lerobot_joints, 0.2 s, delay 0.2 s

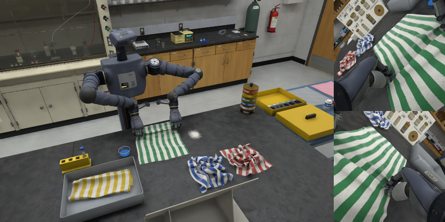R joints 98 13 -124 125 -136 80 -51, 413 -27 15, 0 0 -100, 100 -8 0, 0, tips 16 37 125, 23 49 125, 5 51 125, -13 47 121, -28 49 109. L joints 62 64 -86 129 35 -59 60, 449 196 14, 0 0 -100, -95 30 0, 0, tips 13 -46 123, 23 -48 125, 3 -50 124, -12 -47 122, -28 -49 109. Torso joints 727. Base. Camera 1548 -286 899, -79 32 -52, 40 91 -5
{"right_j1.pos": 98.2, "right_j2.pos": 13.4, "right_j3.pos": -124.2, "right_j4.pos": 125.1, "right_j5.pos": -135.9, "right_j6.pos": 79.8, "right_j7.pos": -50.8, "right_grip.pos": 0, "right_thumb_x.pos": 15.9, "right_thumb_y.pos": 37.4, "right_thumb_z.pos": 124.6, "right_index_x.pos": 22.5, "right_index_y.pos": 49.4, "right_index_z.pos": 125.2, "right_middle_x.pos": 4.7, "right_middle_y.pos": 50.7, "right_middle_z.pos": 124.8, "right_ring_x.pos": -12.5, "right_ring_y.pos": 47.2, "right_ring_z.pos": 121.4, "right_little_x.pos": -27.9, "right_little_y.pos": 48.5, "right_little_z.pos": 109.1, "left_j1.pos": 62.4, "left_j2.pos": 64.1, "left_j3.pos": -86.3, "left_j4.pos": 128.9, "left_j5.pos": 35.2, "left_j6.pos": -59.0, "left_j7.pos": 60.1, "left_grip.pos": 0, "left_thumb_x.pos": 13.2, "left_thumb_y.pos": -45.8, "left_thumb_z.pos": 122.8, "left_index_x.pos": 22.6, "left_index_y.pos": -48.5, "left_index_z.pos": 125.1, "left_middle_x.pos": 3.4, "left_middle_y.pos": -49.5, "left_middle_z.pos": 124.4, "left_ring_x.pos": -12.3, "left_ring_y.pos": -47.3, "left_ring_z.pos": 122.0, "left_little_x.pos": -27.6, "left_little_y.pos": -49.0, "left_little_z.pos": 109.5, "t1.pos": 727.1, "forward.pos": 0.0, "left.pos": 0.0, "turn_left.pos": 0.0}

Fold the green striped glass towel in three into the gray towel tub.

{"right_j1.pos": 97.9, "right_j2.pos": 13.4, "right_j3.pos": -124.4, "right_j4.pos": 124.8, "right_j5.pos": -136.2, "right_j6.pos": 79.7, "right_j7.pos": -50.7, "right_grip.pos": 0, "right_thumb_x.pos": 17.0, "right_thumb_y.pos": 59.5, "right_thumb_z.pos": 115.9, "right_index_x.pos": 20.3, "right_index_y.pos": 39.3, "right_index_z.pos": 120.8, "right_middle_x.pos": 4.9, "right_middle_y.pos": 45.6, "right_middle_z.pos": 122.1, "right_ring_x.pos": -12.5, "right_ring_y.pos": 47.4, "right_ring_z.pos": 121.1, "right_little_x.pos": -27.7, "right_little_y.pos": 49.2, "right_little_z.pos": 109.1, "left_j1.pos": 62.9, "left_j2.pos": 64.6, "left_j3.pos": -85.9, "left_j4.pos": 129.7, "left_j5.pos": 36.1, "left_j6.pos": -59.9, "left_j7.pos": 60.2, "left_grip.pos": 41, "left_thumb_x.pos": 15.0, "left_thumb_y.pos": -16.2, "left_thumb_z.pos": 124.8, "left_index_x.pos": 21.3, "left_index_y.pos": -77.4, "left_index_z.pos": 125.7, "left_middle_x.pos": 2.8, "left_middle_y.pos": -75.1, "left_middle_z.pos": 126.7, "left_ring_x.pos": -14.1, "left_ring_y.pos": -78.5, "left_ring_z.pos": 122.1, "left_little_x.pos": -28.7, "left_little_y.pos": -77.1, "left_little_z.pos": 109.9, "t1.pos": 726.8, "forward.pos": 0.0, "left.pos": 0.0, "turn_left.pos": 0.0}
